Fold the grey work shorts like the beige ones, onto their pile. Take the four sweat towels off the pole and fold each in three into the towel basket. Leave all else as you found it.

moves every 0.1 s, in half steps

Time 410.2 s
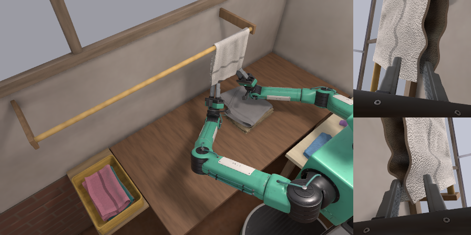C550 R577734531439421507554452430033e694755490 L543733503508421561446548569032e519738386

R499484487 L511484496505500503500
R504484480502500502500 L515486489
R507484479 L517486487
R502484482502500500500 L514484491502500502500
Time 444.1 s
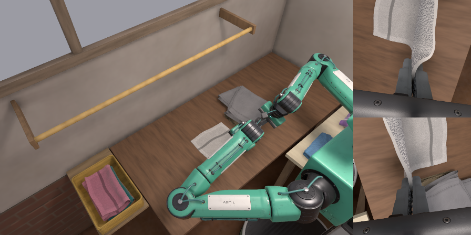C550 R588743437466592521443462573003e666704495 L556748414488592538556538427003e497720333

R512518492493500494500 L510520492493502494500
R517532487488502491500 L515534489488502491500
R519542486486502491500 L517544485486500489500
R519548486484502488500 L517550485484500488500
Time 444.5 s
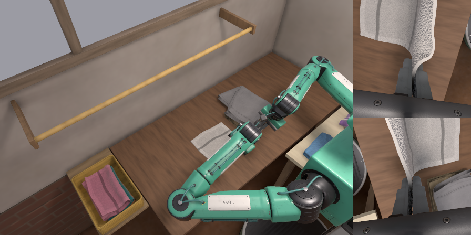C550 R591750435471595515442470576003e667709496 L558755412494595531558529424003e497724333

R519548488484502488500 L517550485484502488500
R517546489484502488500 L517546487484502488500
R514548491482502488500 L515548489484502488500e502516498
R512548492482502488500 L512550490483502486500
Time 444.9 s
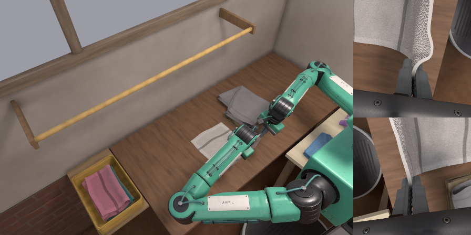C550 R594760432480598504441485580003e669717496 L561765409502598520559515421003e498728332

R511550494482502488500 L512550490483502486500
R509554494482502488500 L512552490482502488500
R509552496482502488500 L512550492482502488500
R509548496483502486500 L511548494482502488500
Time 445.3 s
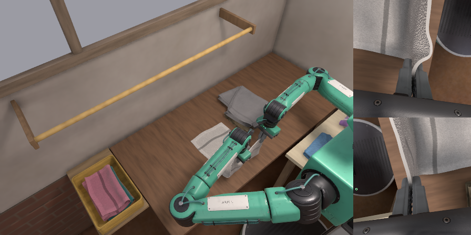C550 R596771431489599491442501581003e672726496 L563777408512599507558499419003e499733332

R509544498483502486500 L511544496482502488500
R503540503482500488500 L504538501482502488500
R497536512484500488500 L498532508484500490500
R488534520486500489500 L493530515484500490500
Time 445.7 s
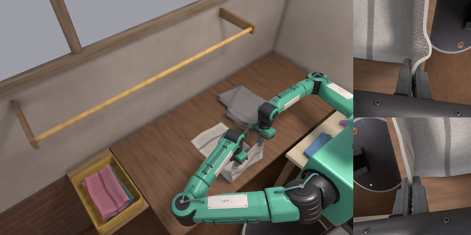C550 R596780432498598479443516581003e674733495 L564786408521598495557484419003e500738335

R480532526486500489500 L487528522484500490500
R476528534486500489500 L482526527486500491500
R476526536486500489500 L480526528485500493500
R476526534486500491500 L480524526486500491500
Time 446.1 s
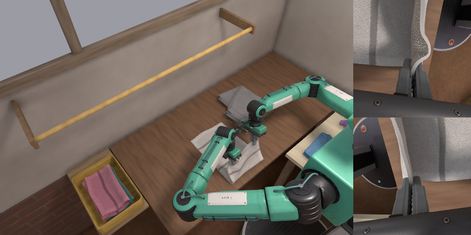C550 R591787439507595469445530578003e672737494 L560792413527595484555471422003e502741341

R477526532488500491500e481510492 L482522527486500491500
R479526532488500491500 L482520527486500491500
R479524532488500491500 L482518527485502493500
R479524532488500491500 L482518529487500493500
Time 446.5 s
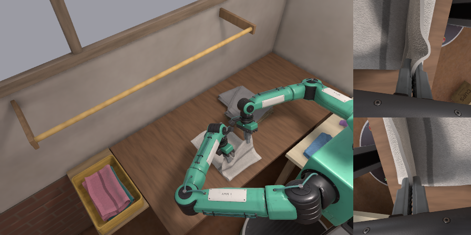C550 R586793446513590459447541574003e669740492 L555797419534590473552458425003e504744348

R479524532488500491500 L482516529488500491500
R479524530488500491500 L482518527488500491500
R482526529488500491500 L482520527489500494500
R482528527491500494500 L484522525491500494500e514504540
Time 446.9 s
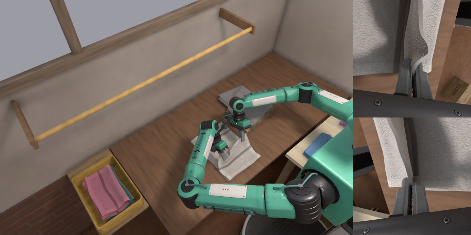C550 R581798452519585451450551570003e663743488 L551801425539585466549449430003e506746355

R484532527493500494500 L484524525491500494500
R485536523495500497500 L487526524493500496500
R487538522495500497500 L488530520495500497500
R491532514 L491526514
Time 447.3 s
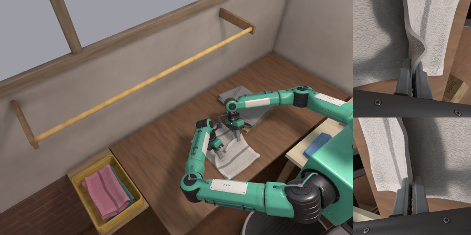C550 R577806458522582447452557567003e657746484 L548807430543582461547443433003e509748361

R494524509498500498500 L496520507498500500500
R499512504 L500508502
hold
hold
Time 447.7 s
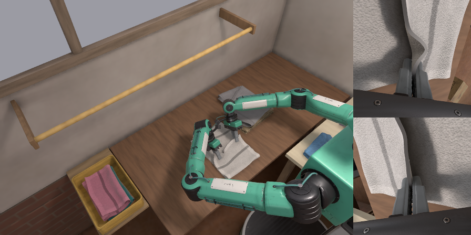C550 R576810459523581446453557567003e655748483 L547810431543581460547443433003e510749363

hold
R502498498500500500521 L502498500500500500521
L500500500
hold
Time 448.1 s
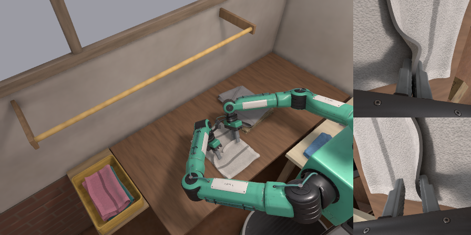C550 R576810459523581446453557567024e655748483 L547810432543581461547443433003e510749363

R500496500 L500496500
R499488504 L495486505
R498478510 L490476510
R497472514 L489472512
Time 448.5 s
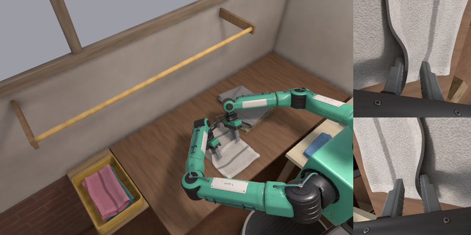C550 R575808460523581446453557567024e655747483 L545808433543581461547443433024e510748364

R497470516e491482502 L489472512
R497470514e491478504 L489470512
R497474512 L489472512
R498482508 L494484507
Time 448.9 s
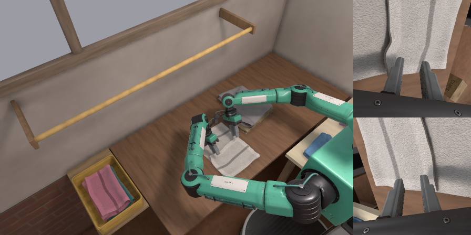C550 R574802464523581446453557567024e654743484 L542802436543581461547443433024e510745366

hold
L502498498
hold
R502498498502500500503 L502496500500500500503
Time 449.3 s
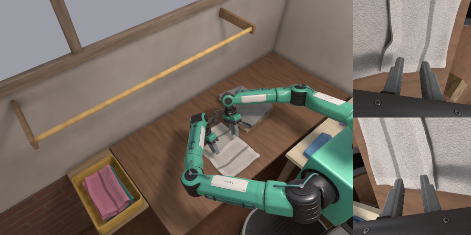C550 R574801464523581446453557567026e653742484 L542801436543581460547443433025e510745366

R502490502505500503500 L497488503503500505500
R498480508511500506503 L494480509509500508503
R495470513516500510500 L488468516516500514500
R492464517522498513505 L483462521519502516505
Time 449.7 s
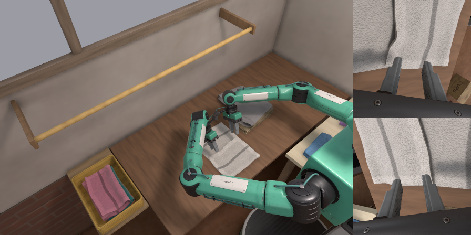C550 R573797466519587454450549572035e655740486 L540797439537587467551451429035e509742365

R491464521524498513500 L480462524521502519500
R489464522524498513503 L480464526521500519500
R489468522524500513500 L480468526521500519500e491472496
R489468524524500513500 L478468526521500519505
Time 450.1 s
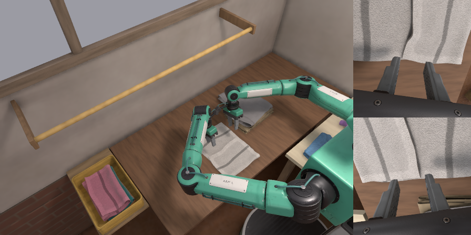C550 R570790471510595471445530578038e658733489 L535790444524595481556470422040e506737364

R491472525524500513500 L479472524521500517500
R488472526523500515506 L478472526523500517503
R488474528523500515500 L478474528523502517500
R488474528523500515500 L480476528521502517500
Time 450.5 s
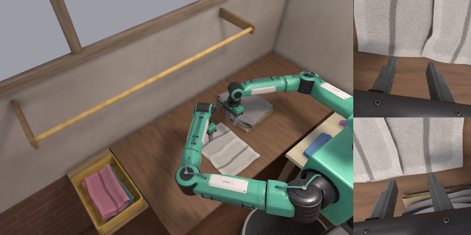C550 R567785477500599488443510582044e660728492 L530784450512599496557490419043e505733362

R491480523518500512500e507480506 L483482523517500514500
R494486519512500509500e501480504 L486486516514500509500
R498492510507500506500e500492502 L494492507507500506500
L500496502502500502503
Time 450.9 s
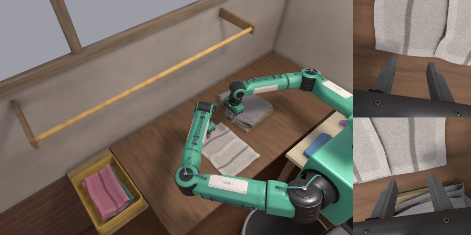C550 R566783480494600496443500582044e662724493 L527782453505600504558500418043e504731361

hold
hold
hold
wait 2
R502510498 L502510498
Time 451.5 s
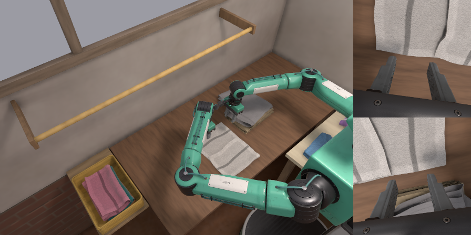C550 R566783480494600496443500582044e662724493 L527782453505600504558500418046e504731361

R502524500500500498500 L502524500500498500497
R502538502 L500538502498498500500
R499546504498500498500 L497546503498498500500
R499548506498500498500 L495548505498498500500
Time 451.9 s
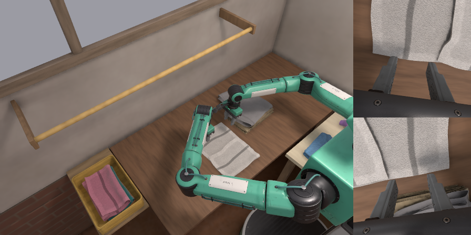C550 R565791481496600495443502582044e661728492 L526791454506600502559498419043e505735361

R496546507500500498497 L492546509498496500500
R496542509500500498500 L491540512
R496538511498500498497 L491538512498498500497e510510519
R493534513 L489534514
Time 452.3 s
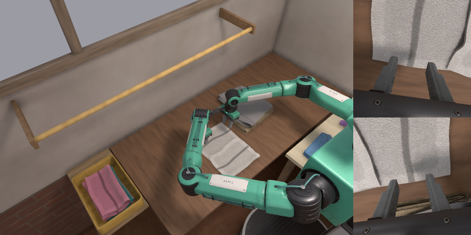C550 R564801483498600494443503582039e658733490 L524801456507600501560497420040e507738364

R491530514 L488530516498498500500
R488526518498500498500 L485526521498498500500
R482522525497500495500 L480522528497498497500
R476518534495500497500 L474518535495500497500
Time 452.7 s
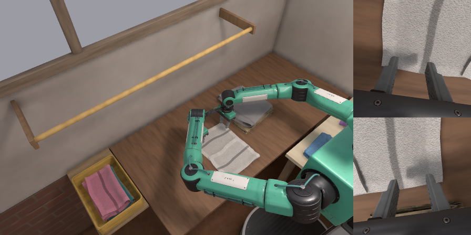C550 R560806488500600492443506582039e653736486 L520806462509600498561493421040e510740369

R472518537495500497500 L474518537495500497500
R479522530497500497500 L482518529497500497500
R488524516497500497500 L488522516496500499500
R499524506e477508481 L497524505498500500500
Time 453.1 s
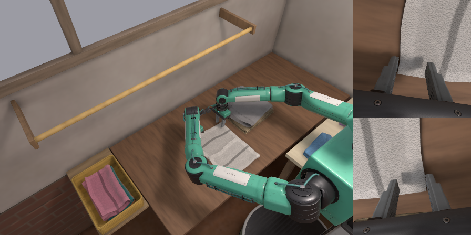C550 R556811493502599488443511581039e645738481 L516811467511599495561489421040e515742378

R502522500e486506487 L500522500
L502512498
R502502498
hold
hold
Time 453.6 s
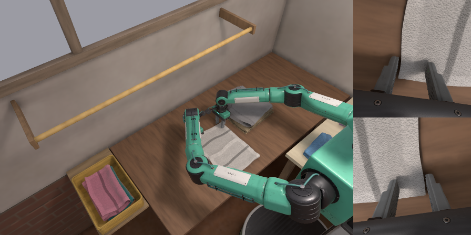C550 R556814494502599489443511581039e644738480 L516814467511599495561489421040e516743378

R502500498 L502500498
R502502498 L502502498
R503504497 L502502498
R503504497 L502502498
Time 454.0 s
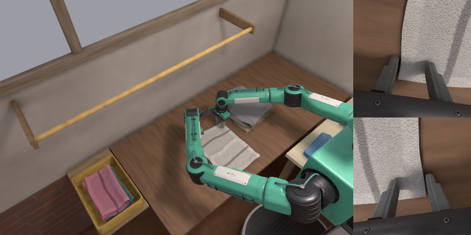C550 R556815493502599489443511581039e644739479 L516815467511599495561489421040e516743378

R502504498 L502502498
R502506498 L502504498
R502506498 L502504498
R502506498 L502504498
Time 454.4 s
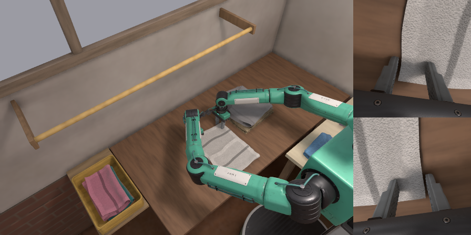C550 R556816493502599489443510581039e643739479 L516816467511599495561490421040e516744378

hold
L502504500
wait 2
R505504497498500500492 L504504499500500500490
R505504495 L505504495500500500490
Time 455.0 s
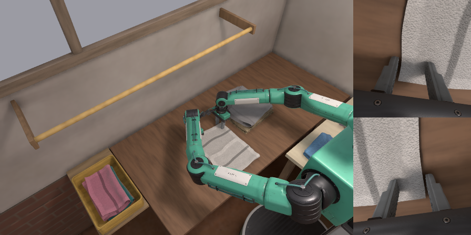C550 R556816493502599489443510582039e643740479 L516816467510599495561490421032e516744378

R508504491498500500490 L508502493500500498494
R508504491500500500494 L508502491498500498500
R508502490498500500490 L508502491498500500494
R508502491498500500500 L510502490
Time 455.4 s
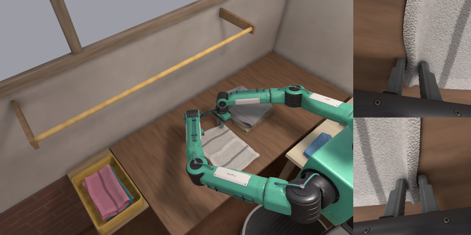C550 R557816492502599489443510582019e645740480 L516816466510599495561490422020e516744377

R506502491500500500495 L508500491500500500494
R506502491500500500500 L508502493
R506504493500500500495 L508502493500500498495
R508504493 L508502493
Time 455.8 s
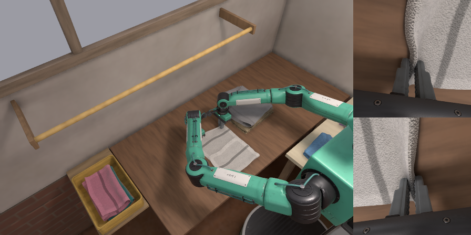C550 R557816491502599489443510582008e646740480 L518816465510599495561490422008e515744376

R508504493500500500495 L506502493500500500495
R508504493 L506502493
R507504495 L506504493
R505504495
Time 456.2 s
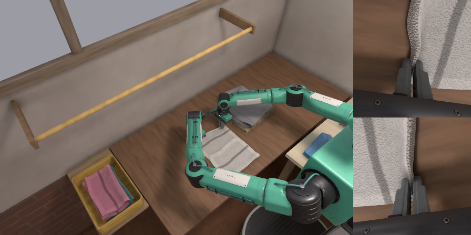C550 R558816490502599489443510582004e647740481 L518816464510599496561490422004e514745375

hold
R503506497
hold
hold
R502498498503500505500 L502496498503502503500
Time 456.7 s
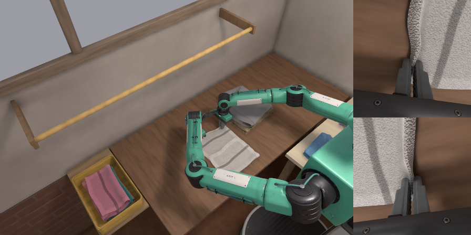C550 R558816490502599490443510582004e647740481 L518816464510599496561491421004e514745375

R502488498509502508500 L504488499509504506500
R503476497514502513500 L505474497516506510500
R505464495517502516500 L506462493520508510500
R506456491521502519500 L508458491524508511500
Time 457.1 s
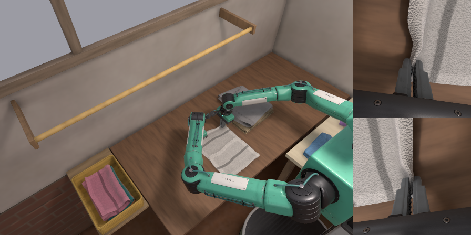C550 R558811489492600500444495583004e654738486 L519810463503600508557504418004e510743368

R508456490521500519500 L512458490524506513500
R512456484521500519500 L515458485524504513500
R516454481521498519500 L517454479524502511500
R520454474521498519500e541478521 L520454472527502510500
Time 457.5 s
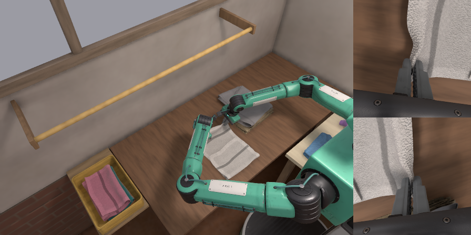C550 R561801486478596515446475580004e663734491 L522801460494597525554524420004e505741357

R525458469519498518500e539480519 L524456466526500512500
R526462467517498518500e535484516 L526464465524500511500
R526470465515498515500 L528470465519502508500
R528476463512498513500 L531476462516502503500
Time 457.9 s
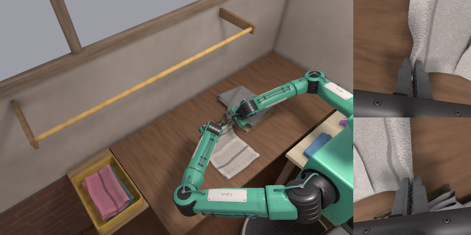C550 R566794479466590526449459575004e671730495 L527794452488591541551541424004e502740344

R531480462506496509500 L531480460512500503500
R532484458505496507500 L532482456508500502500
R534486456505498507500 L535484452508500502500e494492462
R534488454505498507500 L537488453508500502500
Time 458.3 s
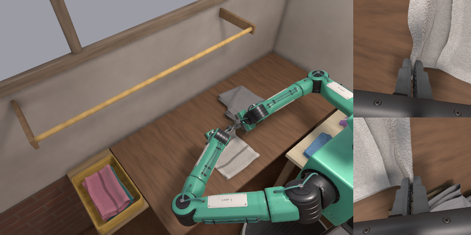C550 R573791470460587529450453573004e676731496 L534791443487587547551547427004e501739335

R536492455505496507500 L537492453508500502500
R536498455499496504500 L537498453504502499500
R534504454496496501500 L537504453499502494500
R534512454492498498500e512508501 L536510455497502493500
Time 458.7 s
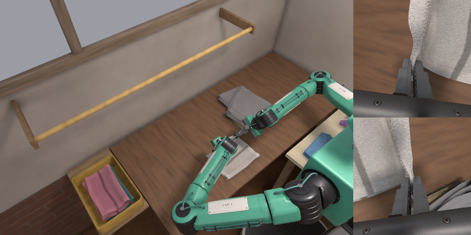C550 R580791460457586527449453572004e680733497 L541791433489587548551547428004e501739328

R537520453490498498500 L536518455495500493500
R536524455490498498500 L536522455496500491500
R534526456492496498500 L536526455494502491500
R532528458490496498500 L532528456494502491500
